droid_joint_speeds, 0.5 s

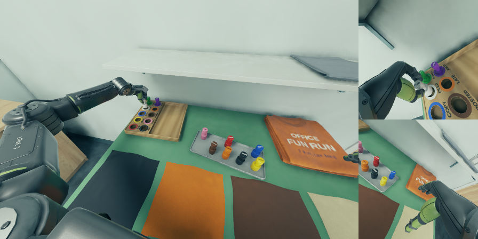R joints 30 126 -19 133 103 -47 34, 343 -358 224, 0 0 -100, 100 0 0, 96, tips 15 -12 123, 21 106 124, 4 106 125, -13 107 122, -28 104 102. L joints 85 61 -89 76 60 -41 38, 648 443 96, 25 3 -97, -95 -16 -25, 20, tips 14 -27 125, 23 -60 125, 6 -62 125, -10 -43 56, -22 -42 51. Torso joints 336. Base. Head 18 42. Camera 101 26 512, 71 23 -67, 31 -95 0

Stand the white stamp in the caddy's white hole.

[0.00, 0.00, 0.00, 0.00, 0.00, 0.00, 0.00, 0.00, 0.000, 0.000, 0.000, 0.000, 0.000, 0.000, 0.000, 0.000, 0.000, 0.000, 0.000, 0.000, 0.000, 0.000, 0.000, 0.00, -0.01, 0.00, -0.02, 0.01, -0.01, 0.00, 0.95, 0.000, 0.000, 0.000, 0.000, 0.000, 0.000, 0.000, 0.000, 0.000, 0.000, 0.000, 0.000, 0.000, 0.000, 0.000, 0.000, 0.000, 0.000, 0.000, 0.00, 0.00]
